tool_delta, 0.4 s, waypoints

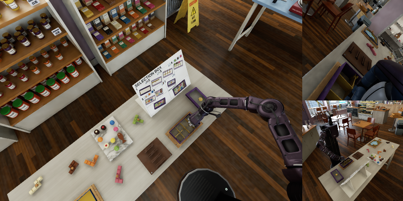R 211 925 260, -15 99 -7, -74 -16 -66, 0, tips 19 38 68, 14 40 104, 5 36 63, -9 33 56, -19 33 50. Base. Camera 1008, -6 90 43, 100 6 0

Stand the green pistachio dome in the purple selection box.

R511589533489504501500t499500500i500499500m500500501r500500500l500500500 B500500500
